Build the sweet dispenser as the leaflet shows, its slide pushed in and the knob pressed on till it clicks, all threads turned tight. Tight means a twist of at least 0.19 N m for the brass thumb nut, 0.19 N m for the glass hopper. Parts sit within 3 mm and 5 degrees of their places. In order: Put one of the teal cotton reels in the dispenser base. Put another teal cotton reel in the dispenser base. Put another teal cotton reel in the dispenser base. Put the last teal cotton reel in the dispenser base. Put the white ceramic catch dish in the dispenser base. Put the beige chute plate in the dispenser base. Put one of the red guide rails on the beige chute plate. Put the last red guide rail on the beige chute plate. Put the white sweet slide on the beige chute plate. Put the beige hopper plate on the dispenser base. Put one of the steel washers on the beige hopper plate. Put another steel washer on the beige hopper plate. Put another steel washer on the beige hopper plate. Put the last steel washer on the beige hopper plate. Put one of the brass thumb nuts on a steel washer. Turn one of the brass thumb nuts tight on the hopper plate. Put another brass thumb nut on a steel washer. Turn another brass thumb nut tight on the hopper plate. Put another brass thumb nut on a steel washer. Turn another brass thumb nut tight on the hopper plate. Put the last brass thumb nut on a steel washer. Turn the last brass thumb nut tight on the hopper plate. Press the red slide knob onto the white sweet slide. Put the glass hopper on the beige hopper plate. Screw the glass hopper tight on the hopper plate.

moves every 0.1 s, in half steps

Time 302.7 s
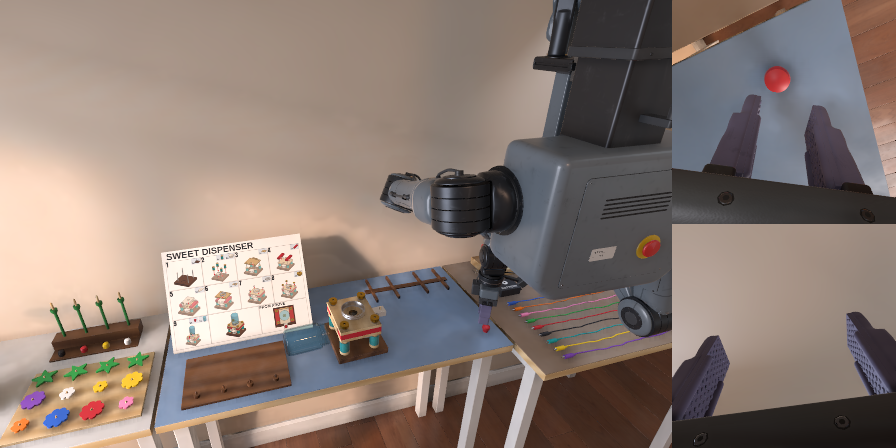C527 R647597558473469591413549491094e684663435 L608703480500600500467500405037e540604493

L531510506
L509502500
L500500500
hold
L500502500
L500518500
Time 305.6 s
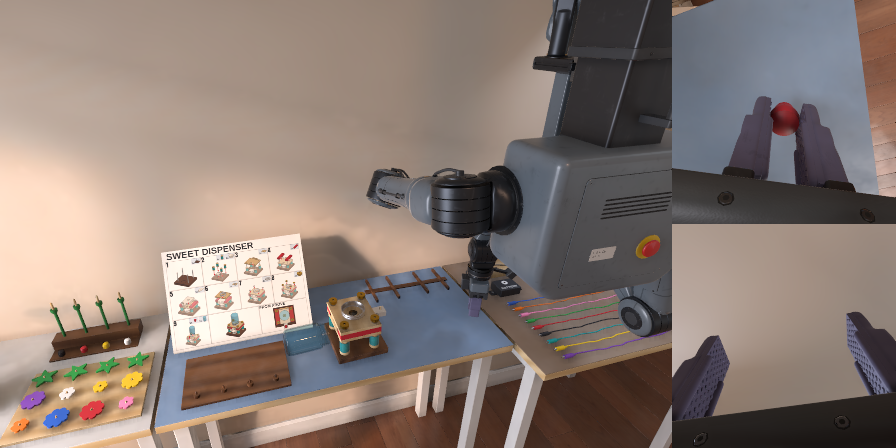C527 R647597558473469591413549490094e685663435 L595697481500600500479500402022e531600492

L378474497500470500500
L374472497500470500500
L374472497498470501500
L376472498498470501500
L376472498501470502500
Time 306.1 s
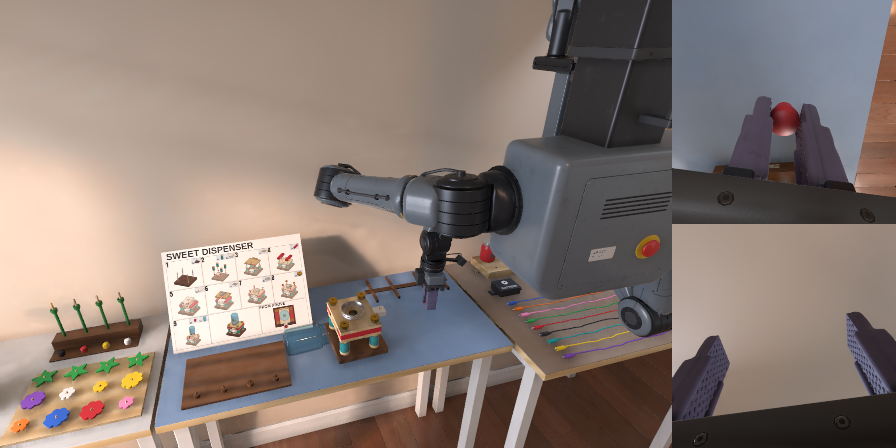C527 R647597558473470591413549490094e685663435 L560689480500600500508500400022e496591474

L376472496501470502500e401458394
L377472495498470501500e416460388
L388474498498472501500e434472393
L404480499500476500500e451478404
L436498498500484500500
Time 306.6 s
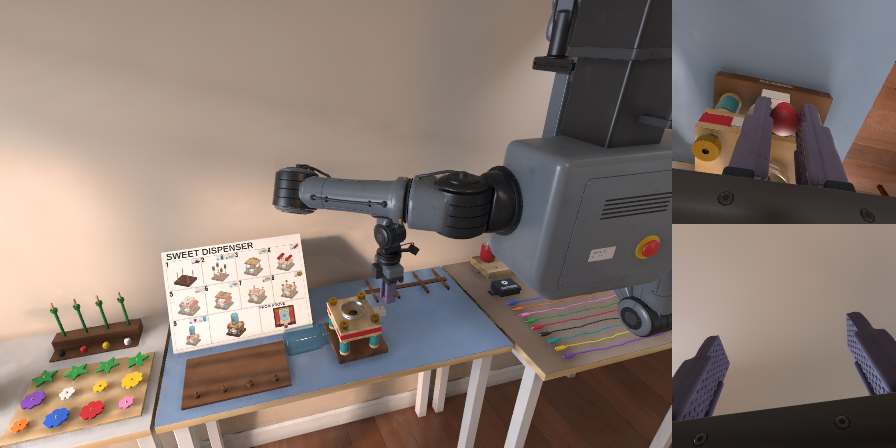C527 R647597558473470591413549490094e685663435 L530682479500600500533500406022e475582445

L464512501501492502500
L487512500
hold
hold
hold
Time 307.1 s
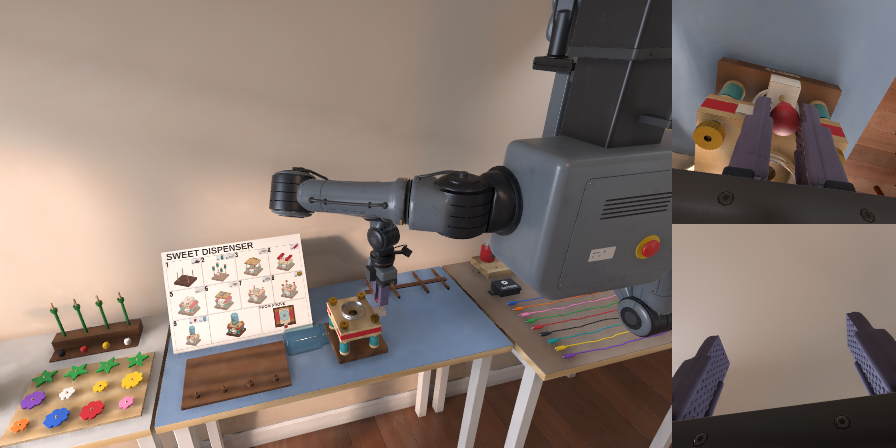C527 R647597558473469591413549491094e685663435 L527684479499600500535500406022e474582441

L499512503
L499524503
L498522501
L500516500
L500508500
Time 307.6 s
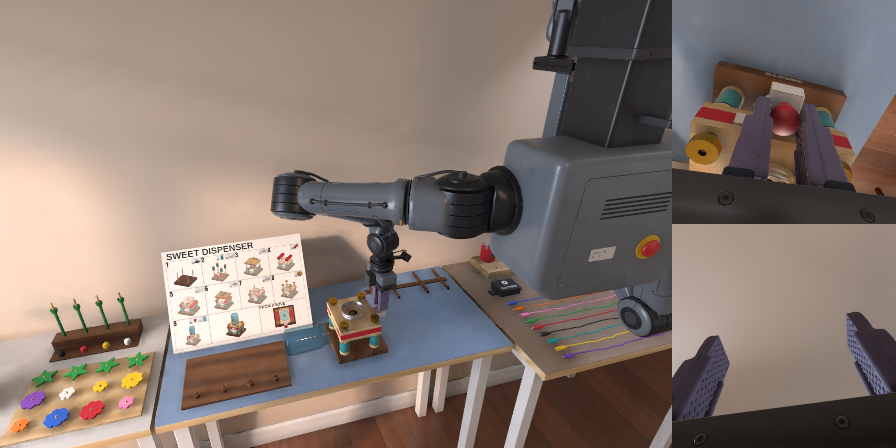C527 R647597558473469591413549491094e685663435 L527689479500600500535500406022e475584442

hold
hold
L500506500
L500512500497498499500
L500514500
L500518500500500500500
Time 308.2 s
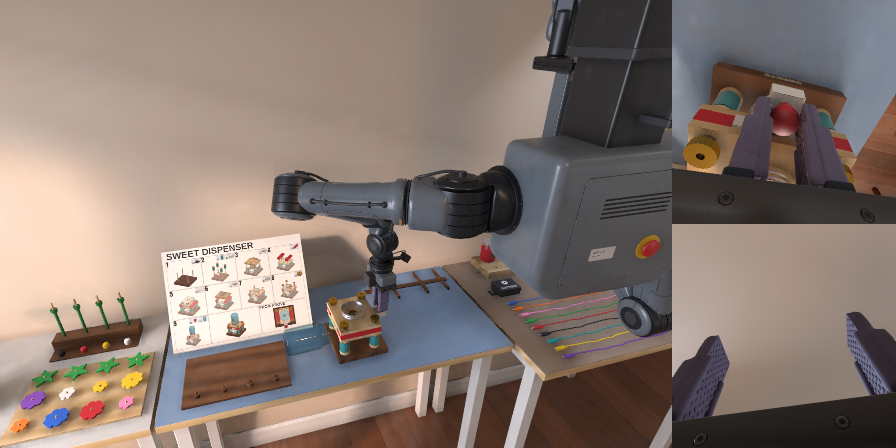C527 R647597558473469591413549491094e685663435 L527690479500600499535499406022e475585442

L499518498
L497516499
hold
hold
L497506499
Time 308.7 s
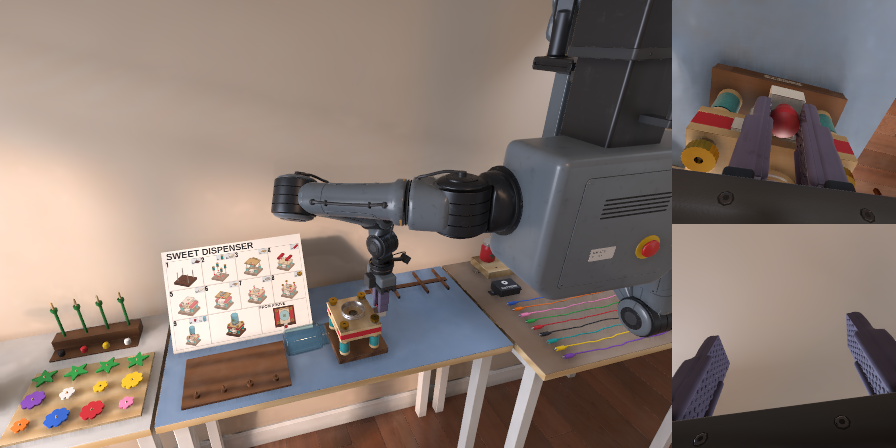C527 R647597558473469591413549491094e685663435 L527690479500600499535499406022e475585442

L497500499
L498496501
L498494501
hold
hold
L500500500
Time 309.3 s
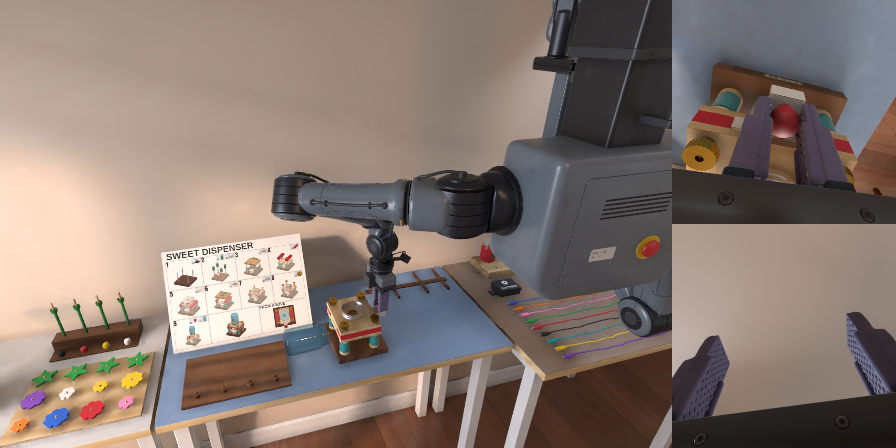C527 R647597558473469591413549491094e685663435 L527690479500600499535499406022e475585442

L500502500
hold
L499502498500500500515
hold
hold
hold
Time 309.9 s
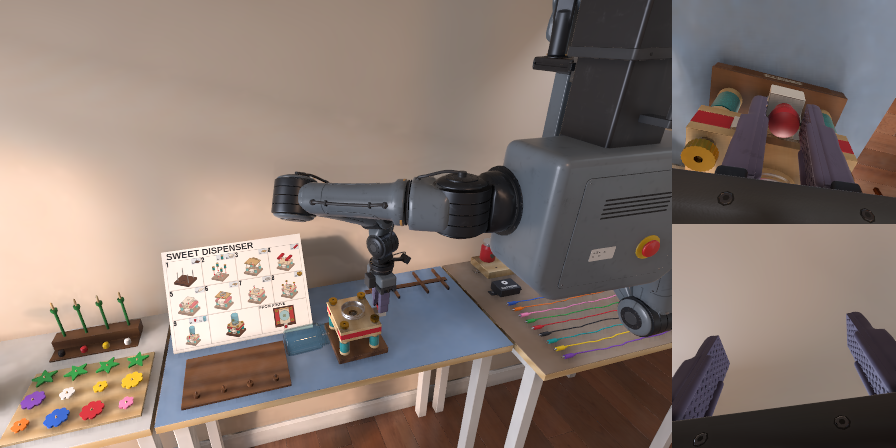C527 R647597558473469591413549491094e685663435 L527690479500600499535499406035e475585442

hold
hold
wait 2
L498474501
L496448500500494500500
L479446495500472500500
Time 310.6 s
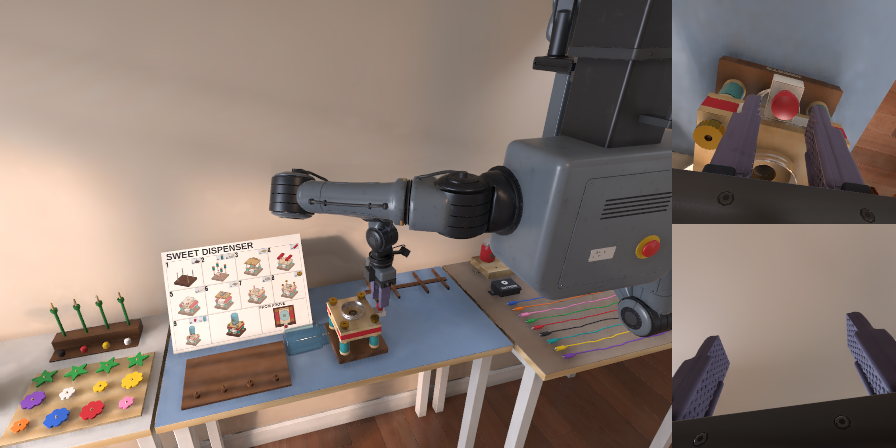C527 R647597558473469591413549491094e685663435 L526683479500600500539500408037e474583440

L463460490500450500540
L452480487500436500540
L450496486498428501540
L447502485498426501540e491496453
L445502486500426500540e491492448
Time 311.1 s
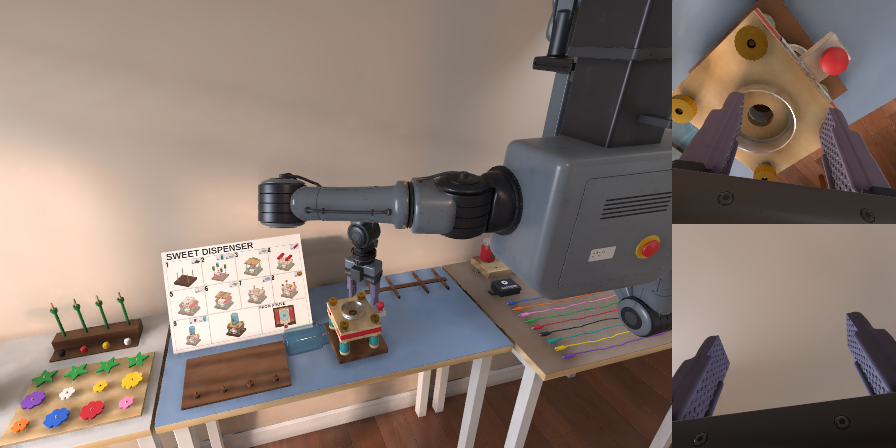C527 R647597558473469591413549490094e685663435 L513679475500600499587500450069e470581426

L443500487500424500532
L444500484500424500500
L447502485500424500500
L445502486501424502500
L445502486501426502500
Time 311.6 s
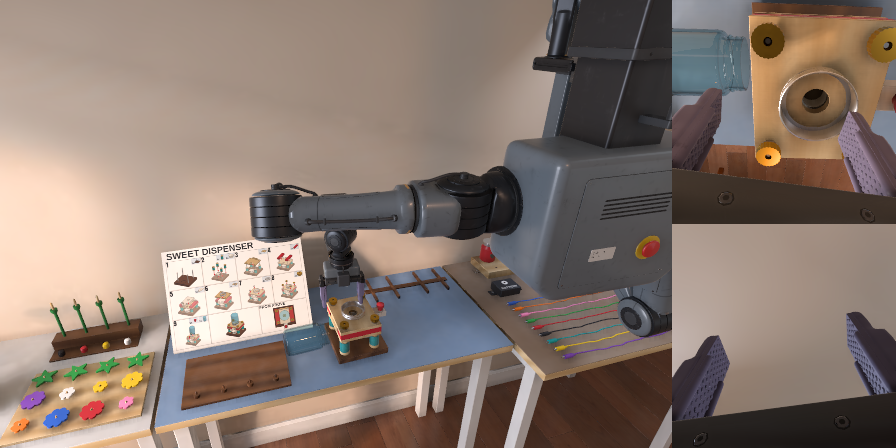C527 R647597558473469591413549490094e685663435 L498680471500600500598500521094e469581412

L445502486500426500500
L445500486500426500500
L445500486500426500500
L445502486500424500500
L447502485498424501500
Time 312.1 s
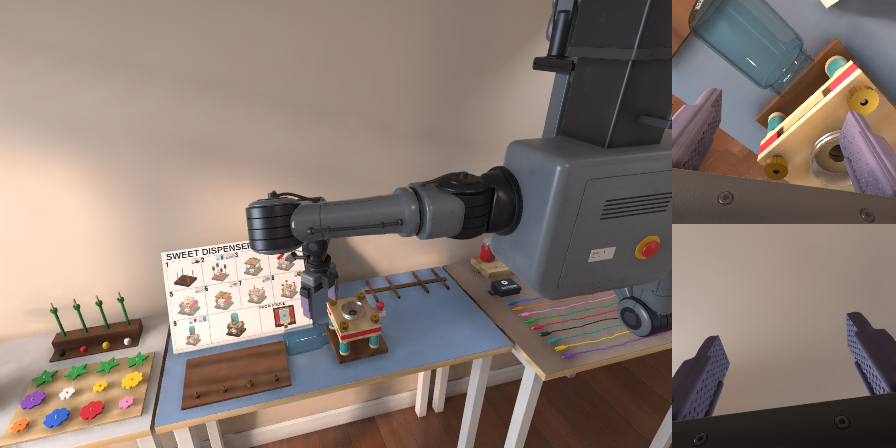C527 R647597558473469591413549490094e685663435 L482680467501600500559500581094e470582402

L447500485498424501500
L446500488500426500500
L445502486500426500500
L445502486501426502500
L448508487501430502500
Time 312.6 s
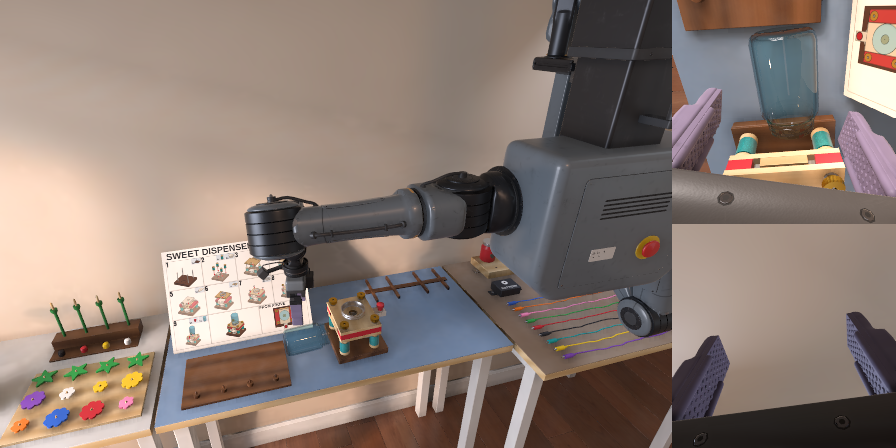C527 R647597558473469591413549490094e685663435 L467681464500600500492500600094e471581397

L455516488500438500500
L473532492500460500500
L489542497500484500500
L497530499500496500500
hold
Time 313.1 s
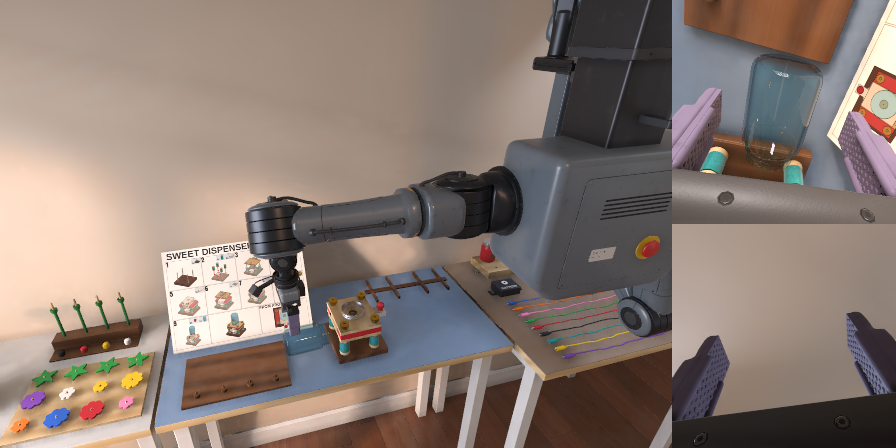C527 R647597558473469591413549491094e685663435 L462688462501600500467500594094e470582399

hold
hold
L514508506500502500500
L529516512498504501500
L537522514498506501500
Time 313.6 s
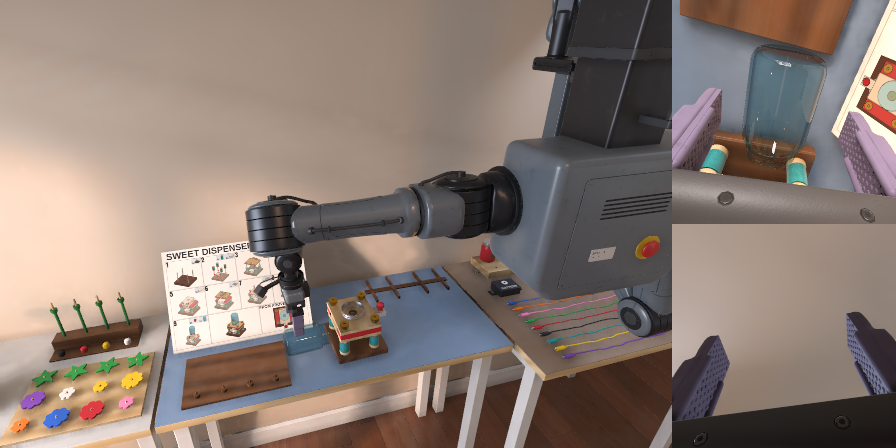C527 R647597558473469591413549491094e685663435 L466690464500600500469500595094e470582401

L537524514500506500500
L525526509
L512528505
L503526501
L500524500
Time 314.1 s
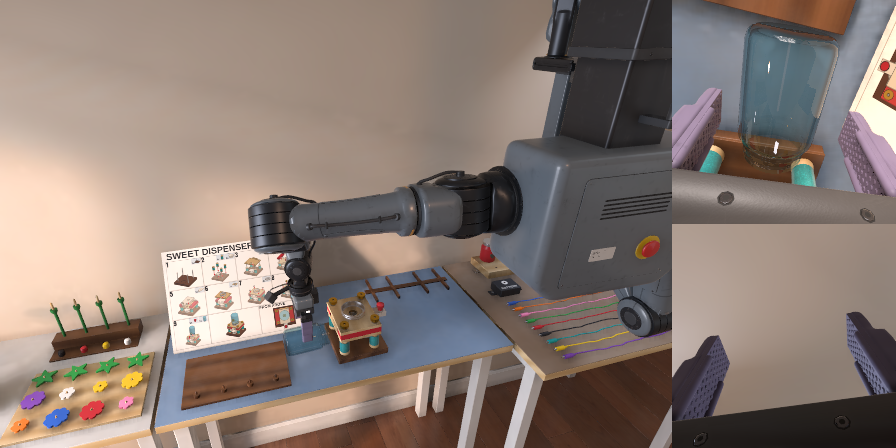C527 R647597558473469591413549491094e685663435 L471698465500600500471500596094e470584406

L500524500
L500522500
L500522500
L500522500
L500524500
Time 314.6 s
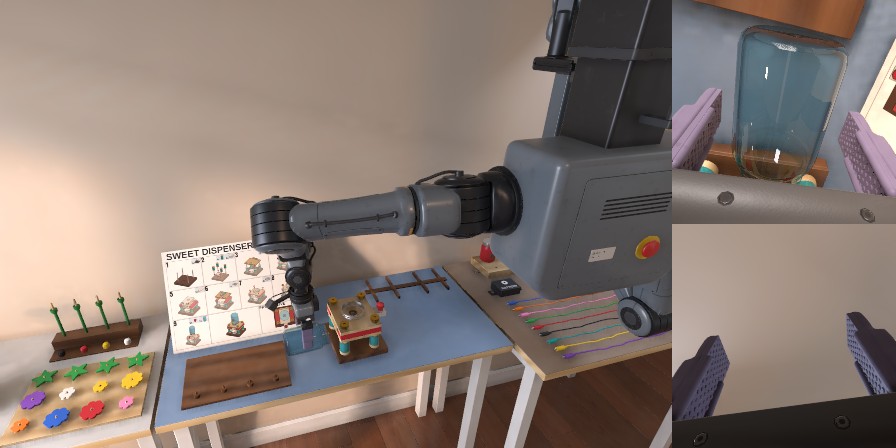C527 R647597558473469591413549491094e685663435 L471704466500600500471500596094e470586409

L500524500
L500522500
L500522500
L500524500
L500522500
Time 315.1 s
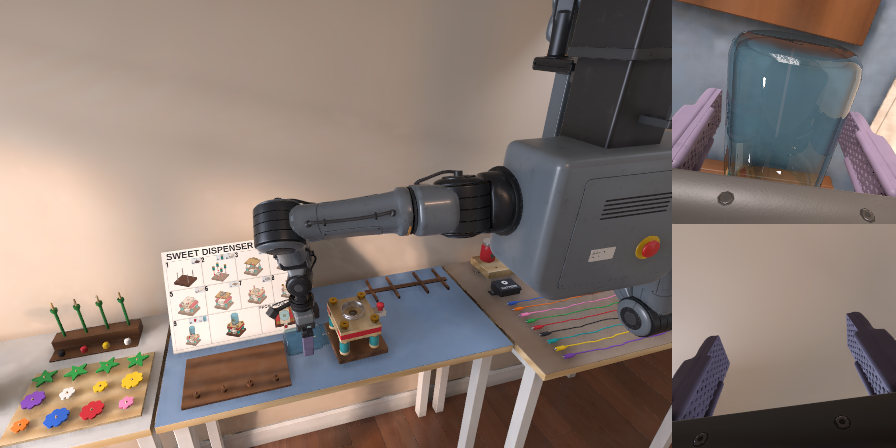C527 R647597558473469591413549491094e685663435 L471711466500600500471500596094e470588413

L500522500
L500522500
L500514500
hold
hold
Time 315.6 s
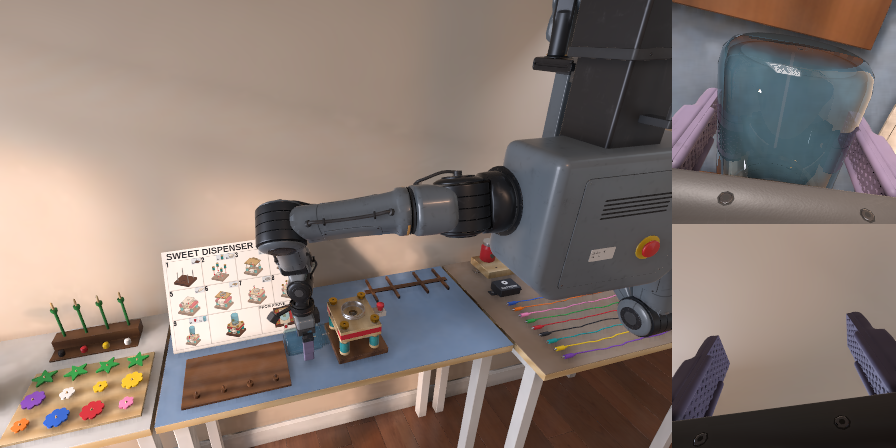C527 R647597558473469591413549491094e685663435 L471714466500600500471500596094e470590415

L499498498501500502472
hold
L500500500
hold
hold
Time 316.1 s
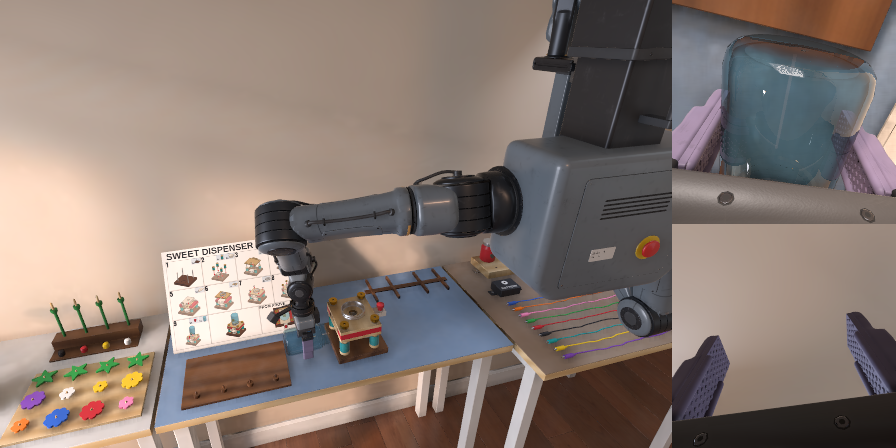C527 R647597558473469591413549491094e685663435 L471714465499600500471500596082e470589415

hold
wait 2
L501472502
L501442502
L498416501
L497402499499502498500
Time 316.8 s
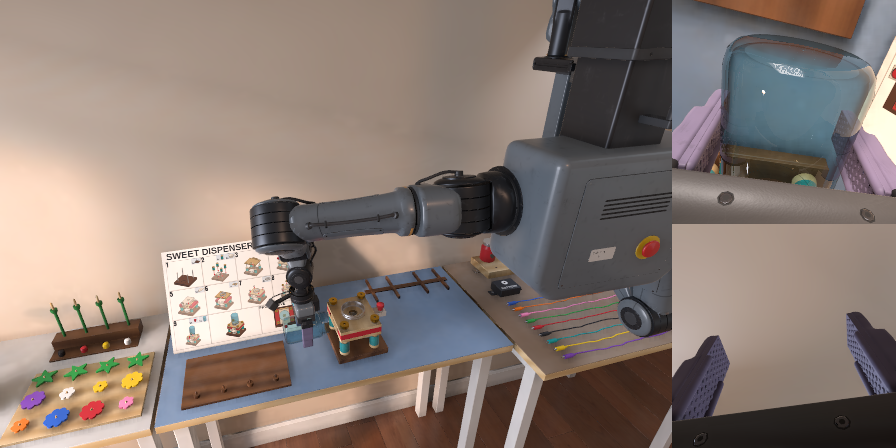C527 R647597558473469591413549490094e685663435 L471700466499600500471499596082e470586409

L500398500498508501500
L504404500497516506500
L510424502494536519500
L515448503493558529500
L520470508495568532500
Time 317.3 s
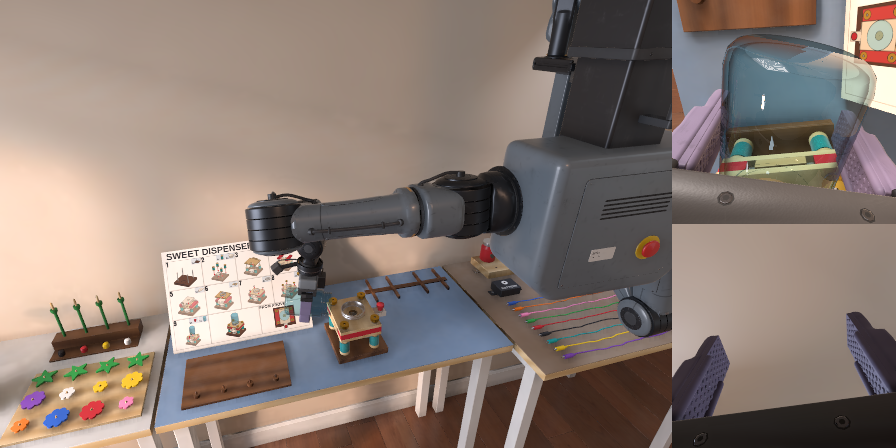C527 R647597558473469591413549491094e685663435 L473680466483599499505501600082e470582401

L518482508498570535500
L518484508503570535500
L521484509508570532500
L522486511511566528500
L522488511513560525500e516498424
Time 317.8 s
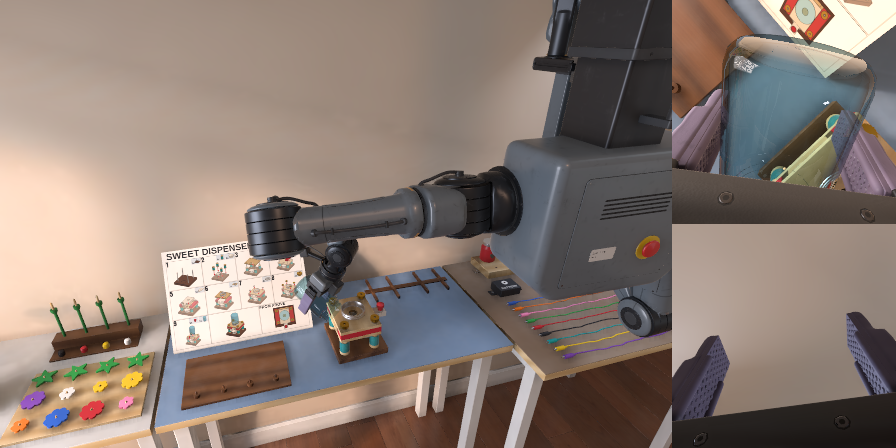C527 R647597558473469591413549491094e685663435 L479676469461589523563508577082e471581396

L522488511516554521500e524494408
L523488513517550516500e530480412
L518488508516548514500
L519486510520548512500
L522484511524552512500
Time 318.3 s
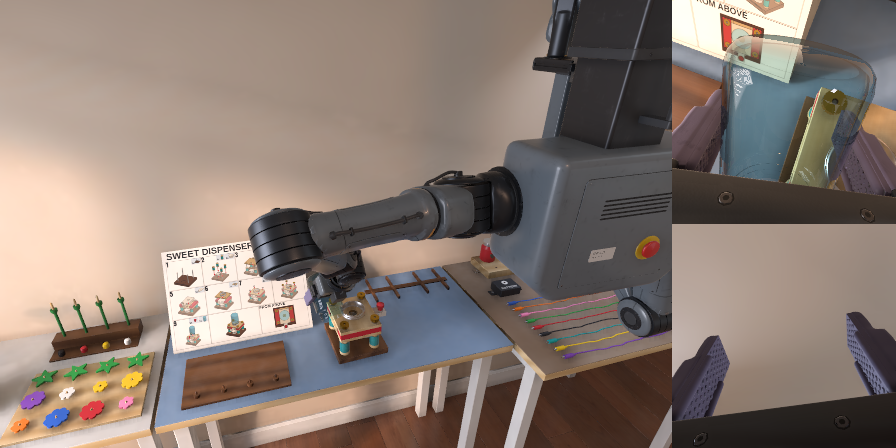C527 R647597558473470591413549490094e685663435 L485674471467577554591510541082e478577376

L524482512527558513500
L527480513532564513500e521486464
L533478512534570509500e517488473
L540478511537574505500e509492486
L542478507537576501500
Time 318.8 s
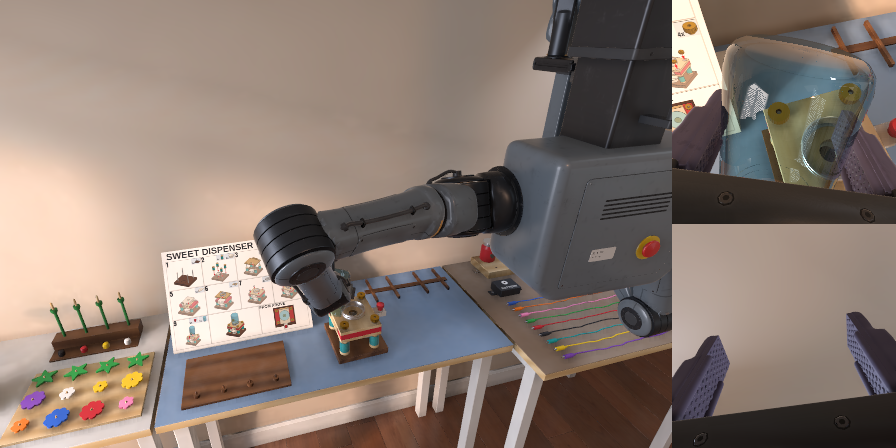C527 R647597558473470591413549490094e685663435 L495669474507554584597515482082e482573368

L543478504536578495500
L544478502533578489500
L545478499533576485500
L543478495531578481500
L541478492527578479500
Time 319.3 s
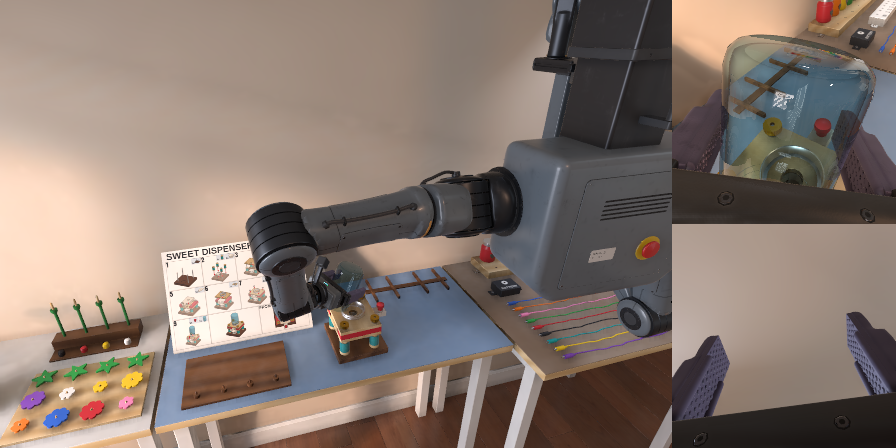C527 R647597558473470591413549491094e685663435 L507663474569525568565520426082e476577380

L540478490524578476500
L536484487520576474500
L530490489515570474500
L520510491508548480500
L509530495503524489500
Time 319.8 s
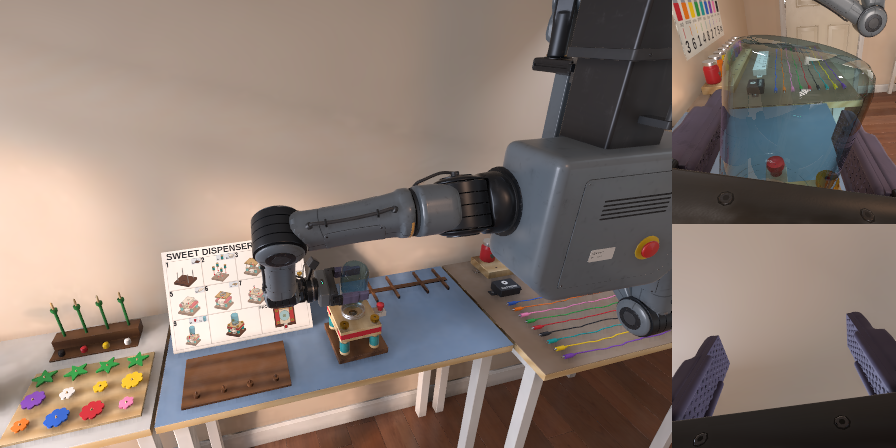C527 R647597558473469591413549491094e684663435 L515663472598501521520524405082e470589405

L503528494500510496500
hold
L498502501
hold
hold
